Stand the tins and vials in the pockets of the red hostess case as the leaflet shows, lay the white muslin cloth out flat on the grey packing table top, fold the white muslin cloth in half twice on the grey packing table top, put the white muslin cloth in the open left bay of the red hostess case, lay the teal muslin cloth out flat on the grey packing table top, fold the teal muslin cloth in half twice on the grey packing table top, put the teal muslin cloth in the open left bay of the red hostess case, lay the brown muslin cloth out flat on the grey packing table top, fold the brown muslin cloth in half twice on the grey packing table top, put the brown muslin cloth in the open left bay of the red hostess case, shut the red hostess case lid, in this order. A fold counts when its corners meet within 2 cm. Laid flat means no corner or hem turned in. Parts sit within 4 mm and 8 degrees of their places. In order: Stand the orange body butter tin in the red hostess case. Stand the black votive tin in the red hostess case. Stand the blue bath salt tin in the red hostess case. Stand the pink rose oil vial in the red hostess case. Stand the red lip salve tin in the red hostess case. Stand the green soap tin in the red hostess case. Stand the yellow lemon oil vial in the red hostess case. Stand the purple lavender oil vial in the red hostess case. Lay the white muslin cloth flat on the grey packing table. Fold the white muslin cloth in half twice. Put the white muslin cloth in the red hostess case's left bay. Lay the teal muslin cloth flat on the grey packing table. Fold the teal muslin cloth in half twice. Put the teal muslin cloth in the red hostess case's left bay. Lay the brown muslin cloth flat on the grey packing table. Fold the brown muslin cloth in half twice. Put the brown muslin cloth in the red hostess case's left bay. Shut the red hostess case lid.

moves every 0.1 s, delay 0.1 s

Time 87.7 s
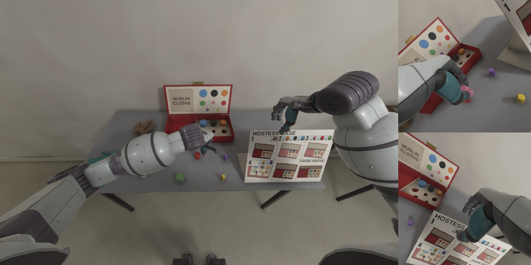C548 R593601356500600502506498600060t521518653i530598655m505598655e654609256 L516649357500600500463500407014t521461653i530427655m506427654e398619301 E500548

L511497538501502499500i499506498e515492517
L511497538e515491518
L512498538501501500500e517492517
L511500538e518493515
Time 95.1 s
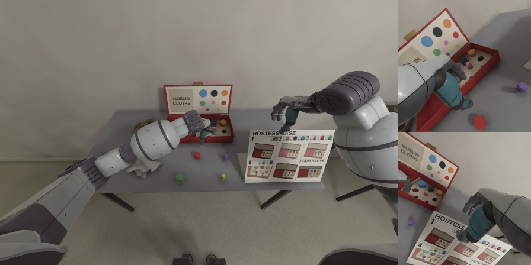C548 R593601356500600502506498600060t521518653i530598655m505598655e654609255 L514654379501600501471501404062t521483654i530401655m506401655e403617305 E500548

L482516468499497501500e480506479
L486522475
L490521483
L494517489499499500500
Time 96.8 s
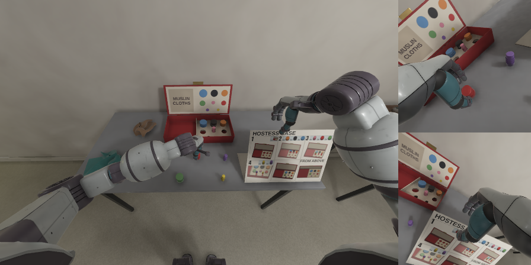C548 R593601356500600502506498600060t521518653i530598655m505598655e654609255 L505671364500600500474500403051t521477653i530406655m506405654e393624290 E500548

L500507500e500499500
L500505500
L500502500
hold
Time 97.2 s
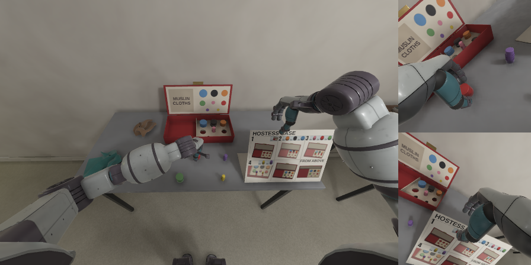C548 R593601356500600502506498600060t521518653i530598655m505598655e654609256 L505675364500600500474500403052t521478653i530406655m506406654e393624290 E500548

hold
hold
Lt500497500i500504500m500503500
Lt500495500i500505500m500505500
Li500505500m500505500
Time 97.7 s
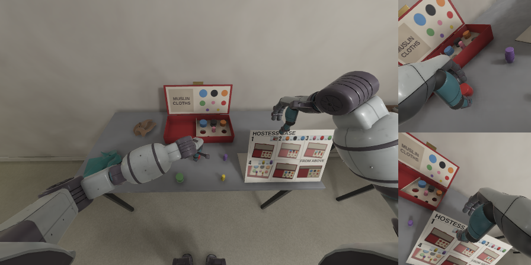C548 R593602356500600502506498600060t521518653i530598655m505598655e654609256 L505675364500600500474500403051t521478653i530407655m506406654e392624290 E500548

Lt500496500i500505500m500505500
Lt500496500i500505500m500505500
Lt500496500i500505500m500505500
Lt500496500i500505500m500505500
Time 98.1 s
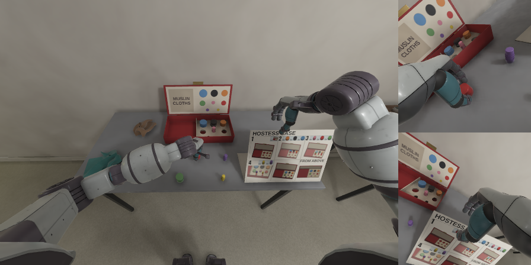C548 R593602356500600502506498600060t521518653i530598655m505598655e654609256 L505675364500600500474500403038t521472653i530414655m506413654e392624290 E500548

Lt500496500i500505500m500505500
Lt500495500i500505500m500505500
Lt500501500i500500499m500505500
Lt500501500m500502500
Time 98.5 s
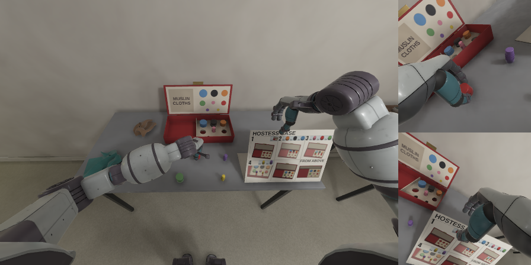C548 R593602356500600502506498600060t521518653i530598655m505598655e654609256 L505675364500600500474500403031t521469654i530418655m506418654e392624290 E500548

Lt500494499i500504499m500500499
Lt501489498i500507499m500500499
Lt500492499i500505500
Lt501492498i500505499
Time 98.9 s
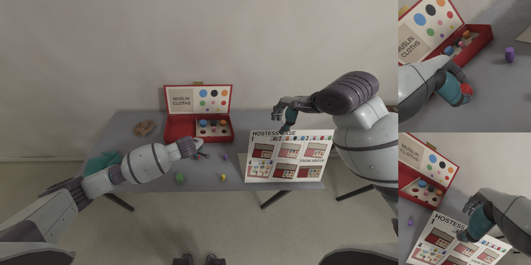C548 R593602356500600502506498600060t521518653i530598655m505598655e654609255 L505675364500600500474500403029t521469654i530419654m506419654e392624290 E500548

Li500506499m500502500
hold
hold
L500495500
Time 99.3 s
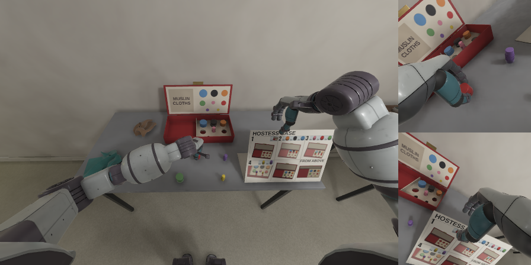C548 R593602356500600502506498600060t521518653i530598655m505598655e654609256 L505675364500600500474500403029t521468653i530419655m506420655e392624290 E500548

L500488500
L501478501
L502472502m500502499
L506467507i499507498
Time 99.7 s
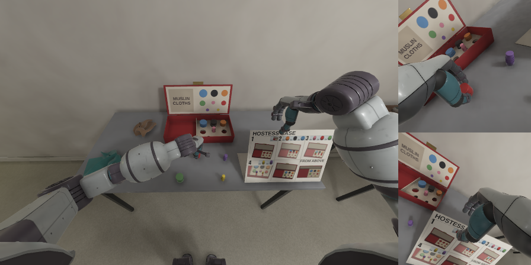C548 R593602356500600502506498600060t521518653i530598655m505598655e654609255 L505670364500600500474501403029t521468653i530419655m506420655e392623291 E500548

L512467512499498500500t501492499e514491522
L519472520
L523480525500498501500t501491498
L526486527500498501500
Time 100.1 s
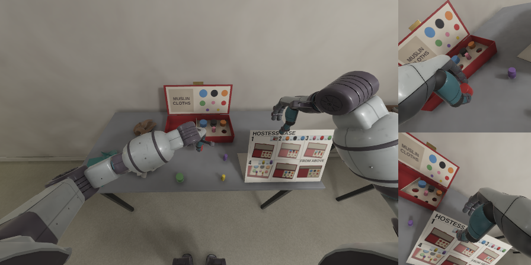C548 R593601356500600502506498600060t521518653i530598655m505598655e654609256 L509658368501600500476500403028t521469653i530419655m506420654e398620299 E500548

L527490529500497500500
L527493529
L527495529500498500500t501490498i500508498m500502499
L527496530501498500500e532493520
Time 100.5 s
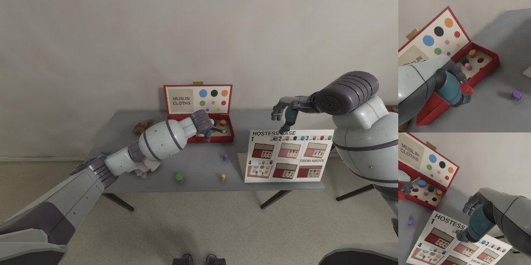C548 R593602356500600502506498600060t521518653i530598655m505598655e654609256 L521652382500600499479499402028t521468653i530419655m506420654e412619309 E500548

L528497530501498500500e532492519
L527499530501498500500e533493517
L528501529501498500500e534495515
L528502530501498499500e534494514
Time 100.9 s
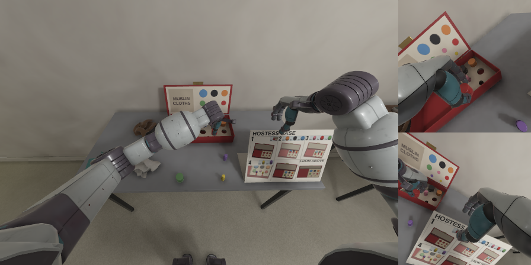C548 R593602356500600502506498600060t521518653i530598655m505598655e654609256 L532651393500600499482499402028t521468653i530419655m506420654e427616317 E500548

L527503530501498499500e534492513
L526505530501498500500
L526508528501498500500
L523518524
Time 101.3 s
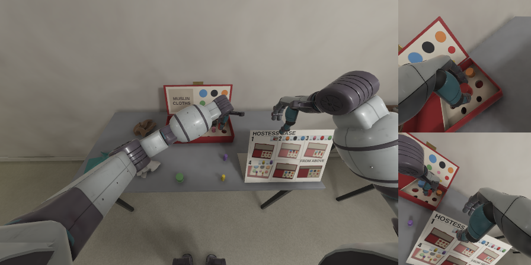C548 R593601356500600502506498600060t521518653i530598655m505598655e654608256 L545652407500600499485499401028t521468653i530419655m506420654e442612323 E500548

L518526519
L509530511
L502527504
L499521500e499506495
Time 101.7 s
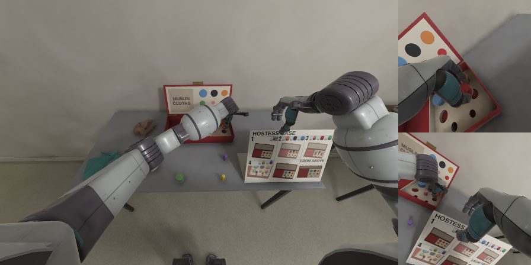C548 R592602356500600502506498600060t521518653i530598655m505598655e654609255 L553661416499600499486499401028t521468653i530419655m506420654e454612324 E500548

L499515500
L500507501
L500504499
hold
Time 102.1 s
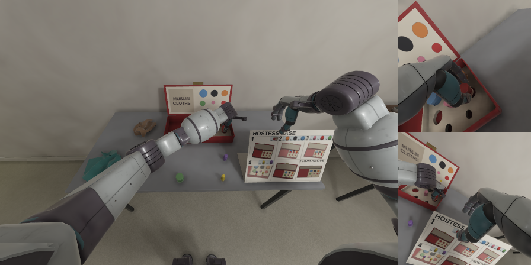C548 R593601356500600502506498600060t521518653i530598655m505598655e654609256 L553668416500600500486500401028t521468653i530419655m506420654e455614323 E500548

hold
L501501500
L501503500
L501504500
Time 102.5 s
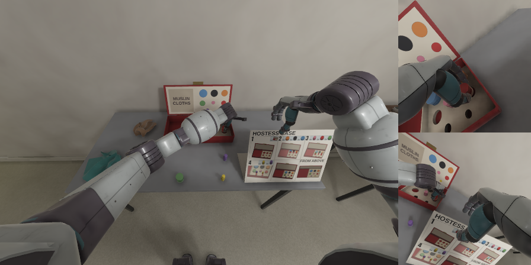C548 R593602356500600502506498600060t521518653i530598655m505598655e654609256 L553668416500600500486500401028t521468653i530419655m506420654e455614323 E500548

L500504500
L500504500
L500505500
hold
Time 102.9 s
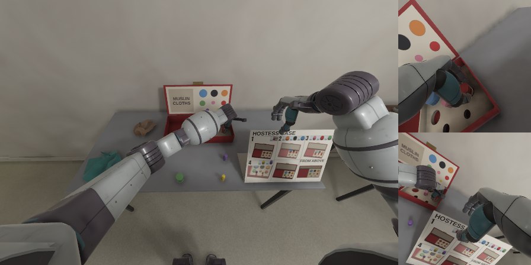C548 R593602356500600502506498600060t521518653i530598655m505598655e654609255 L553670416500600500486500401028t521468653i530419655m506420654e455614322 E500548

hold
hold
L500502500
L500504500
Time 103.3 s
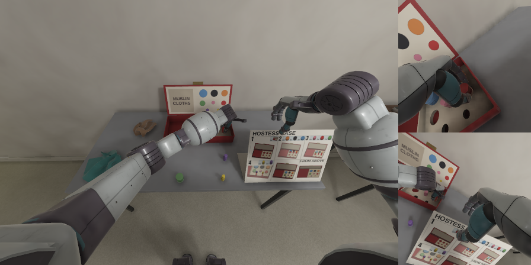C548 R593602356500600502506498600060t521518653i530598655m505598655e654609255 L553671416500600500486500401028t521468653i530419655m506420654e455615322 E500548

L500505500
L500504500
L500503500
hold
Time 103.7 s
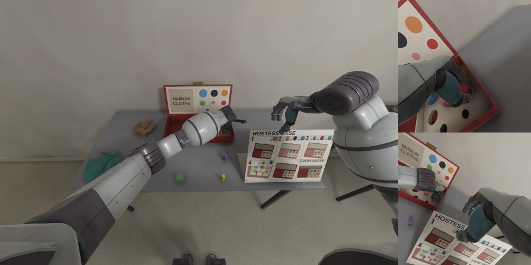C548 R593602356500600502506498600060t521518653i530598655m505598655e654609255 L553673416500600500486500401028t521468653i530419655m506420654e456615322 E500548

hold
Lt501493499i499507498m500501500
L500501500t500498500i500502500
Lt500501500i500499500m500499500
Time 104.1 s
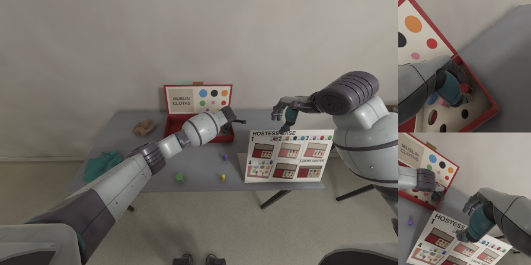C548 R593602356500600502506498600060t521518653i530598655m505598655e654609256 L553673416500600500486500401028t521469653i530419655m506420654e456615321 E500548

L500501499
Li500499500m500498500
Lt500501500i500499500m500498500
L500500500t500503500i500497500m500496500
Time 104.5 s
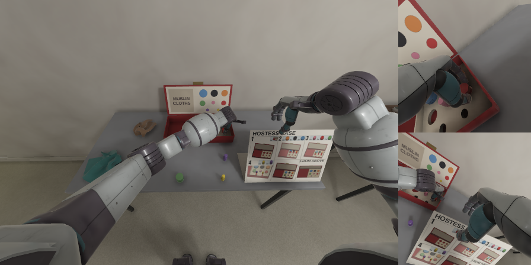C548 R593602356500600502506498600060t521518653i530598655m505598655e654609256 L553673416500600500486500401031t521470653i530417655m505419654e456616321 E500548

Lm500496500
Lt500501500m500495500
Lt500499500
hold
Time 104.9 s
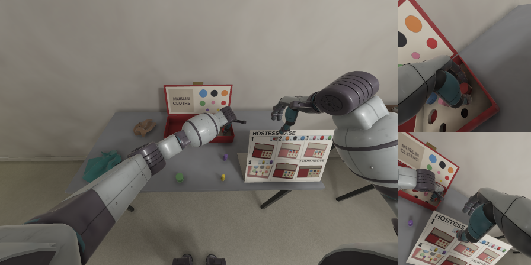C548 R593602356500600502506498600060t521518653i530598655m505598655e654609256 L553673416500600500486500401036t521472653i530415655m505417653e455616321 E500548

Lm500496501
L500499501
L500493501m500495502
L500485501
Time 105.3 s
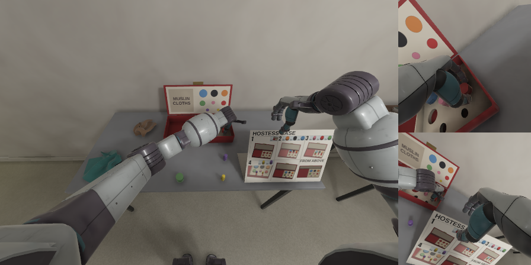C548 R593602356500600502506498600060t521518653i530598655m505598655e654609256 L553673415500600500486500401036t521471653i530415655m505416654e455616321 E500548

L500481501
L500481500i500499500m500501500e496493506
L500481499e496493506
L500481500t500499500e497493505
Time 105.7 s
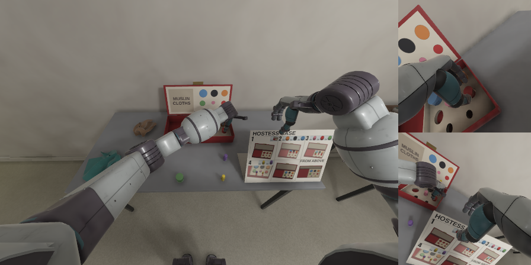C548 R593602356500600502506498600060t521518653i530598655m505598655e654608255 L553665415500600500486500401037t521471653i530414655m505413655e454613323 E500548

L501487500
hold
hold
hold
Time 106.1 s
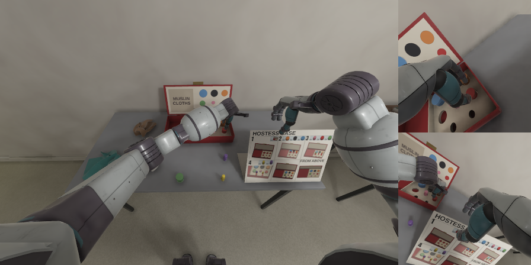C548 R593602356500600502506498600060t521518653i530598655m505598655e654609255 L553661415500600500486500401036t521470653i530414655m505414655e453612324 E500548

hold
hold
L496499496500501500500t500503500i500497500m500497500
L492497491500502500500t500506500i500494500m500494500
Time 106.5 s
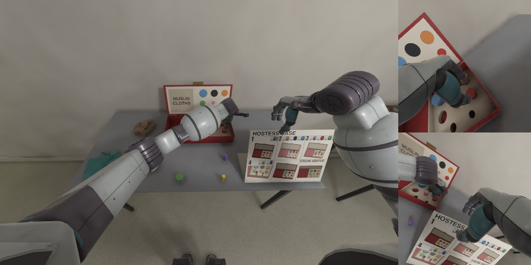C548 R593601356500600502506498600060t521518653i530598655m505598655e654609255 L553661415500600500486500401036t521470653i530414655m505414655e453612324 E500548

L486494484500503500500t500509500i500491500m500491500
L482492479500504500500t500511500i500490500m500490500
L478491474500504500500t500511500i500490500m500490500
L475492471500505500500e462505490
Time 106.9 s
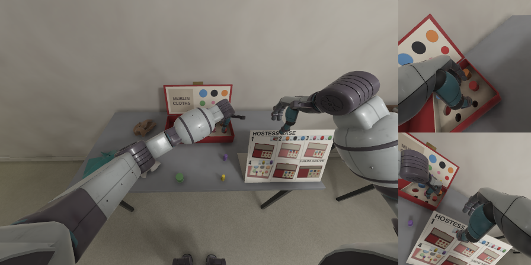C548 R593601356500600502506498600060t521518653i530598655m505598655e654609255 L547658408500600501481501402057t521481653i530403655m505403655e445614322 E500548

L474495469499506500500e460504489
L474497469499506500500
L474500468498506500500
L474500468499507500500
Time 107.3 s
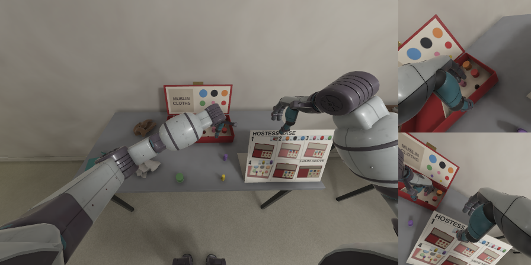C548 R593602356500600502506498600060t521518653i530598655m505598655e654609255 L536656394500600501473501404068t521486653i530398655m505398655e428617317 E500548

L474500469499507500500
L473501468499507500500e463499484
L473500469499507500500e463497484
L473501468499507501500e464497483
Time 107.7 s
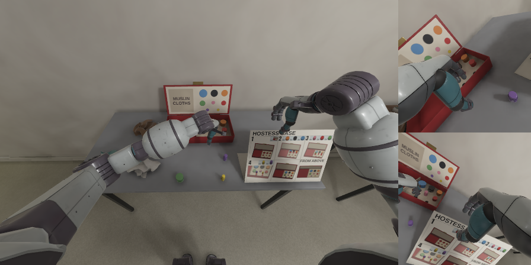C548 R593601356499600502506498600060t521518653i530598655m505598655e654609255 L525656381500600501464502407068t521486653i530398655m505398655e412618310 E500548

L474501468499507501500e465496482
L474500468499506500500
L474501468498506500500
L473502468498507500500
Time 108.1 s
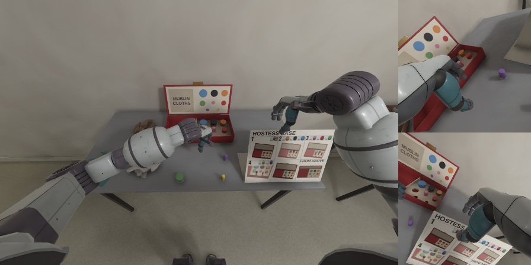C548 R593601356500600502506498600060t521518653i530598655m505598655e654609255 L513656367500600501455501411068t521486653i530398655m505398655e396617301 E500548

L474501469499507500500
L474500469499506500500
L474500468499506500500e466486478
L473501469499506500500e466484477
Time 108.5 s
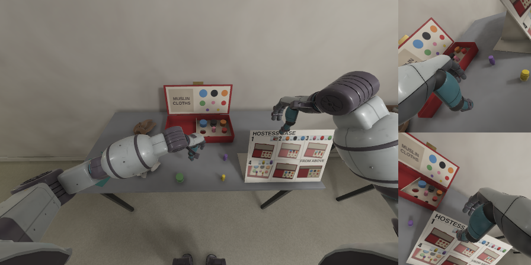C548 R593602356500600502506498600060t521518653i530598655m505598655e654609255 L502656354500600501446501416068t521486653i530398655m505398655e382614291 E500548

L474503469499505500500e468485475
L474506469499505500500e470485473
L475511470499504500500e472486471
L476515472499504500500e475487471
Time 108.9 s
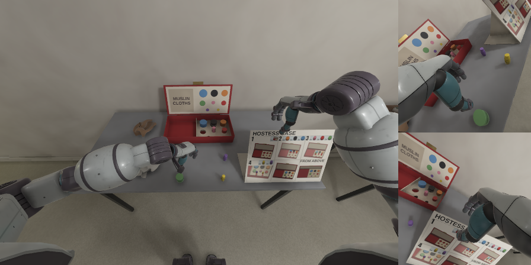C548 R593601356500600502506498600060t521518653i530598655m505598655e654609255 L491657340500600501440501420068t521486653i530398655m505398655e368607280 E500548

L480515476500503500500e479489475
L484513480500503500500
L488510486
L492507491
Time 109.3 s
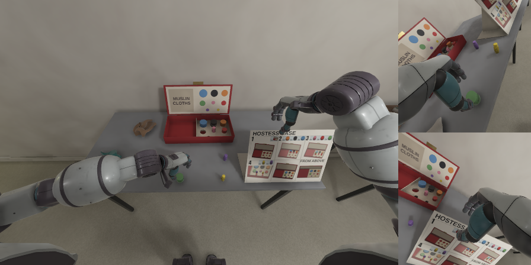C548 R593601356500600502506498600060t521518653i530598655m505598655e654609255 L483663330500600501436501423068t521486653i530398655m505398655e359603269 E500548

L496504495
hold
hold
hold
L500502500t500495500i500503500m500504500
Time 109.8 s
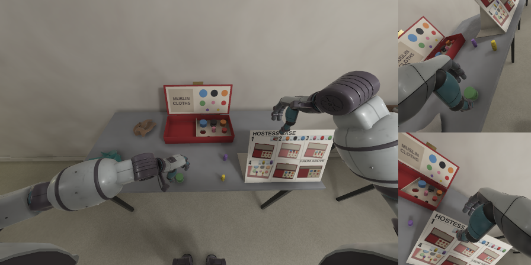C548 R593601356500600502506498600060t521518653i530598655m505598655e654609255 L481664328500600500436501423068t521486653i530398655m505398655e356601266 E500548

L500504500i500504500m500505500
L500507500i500504500
L500510500500501500500t501496499i500502499m500501499
L500513499t501500500
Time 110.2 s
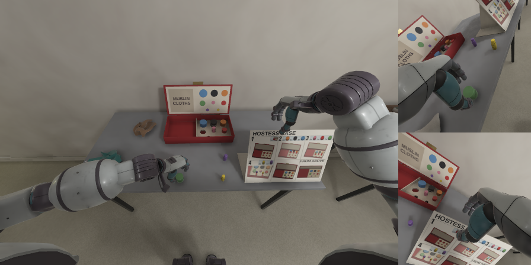C548 R593601356500600502506498600060t521518653i530598655m505598655e654609255 L481667328500600500436500423059t521482653i530402655m505403655e357602266 E500548

L500513499
L500512500t500501500
L500510500
L499507500
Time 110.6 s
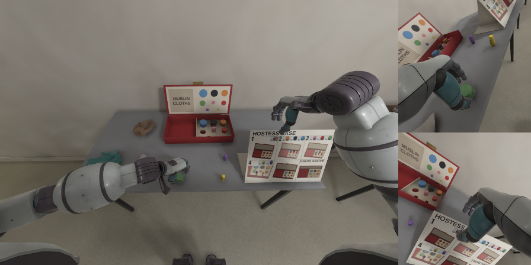C548 R593601356500600502506498600060t521518653i530598655m505598655e654609255 L481671328500600500436500423059t522482653i530402654m505402654e358604265 E500548

L499505500
hold
hold
hold
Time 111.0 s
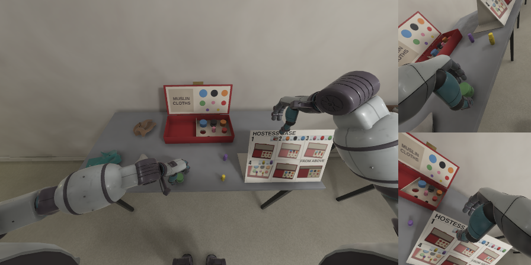C548 R593601356500600502506498600060t521518653i530598655m505598655e654609255 L481674328500600500436500423058t522481653i530402654m505402654e358605264 E500548

Lt500497500i500503500m500503500
Lt500495500i500504500m500504500
Li500504500m500504500
Lt500496500i500504500m500504500
Lt500497500i500504500m500504500
Lt499497500i500504500m500504500
